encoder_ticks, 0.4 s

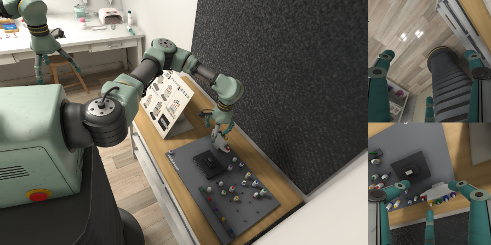R joints 93 29 100 105 62 93 54, 187 -638 168, 0 0 -100, 82 -58 0, 83, tips 0 -52 146, 42 25 146, -42 25 146. L joints 110 10 -97 88 -104 106 -47, 482 -13 337, 0 0 -100, 0 -100 0, 142, tips 0 82 147, 71 -41 147, -71 -41 147. Torso joints 407. Base. Camera -326 -276 820, 65 -26 -71, -26 -96 11
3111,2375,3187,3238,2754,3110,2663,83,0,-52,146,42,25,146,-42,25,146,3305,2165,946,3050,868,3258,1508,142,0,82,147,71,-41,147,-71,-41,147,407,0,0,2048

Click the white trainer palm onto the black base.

3031,2405,3188,3041,2768,3165,2900,90,0,-53,146,46,26,147,-46,26,147,3305,2166,947,3051,868,3258,1508,142,0,82,147,71,-41,147,-71,-41,147,407,0,0,2048
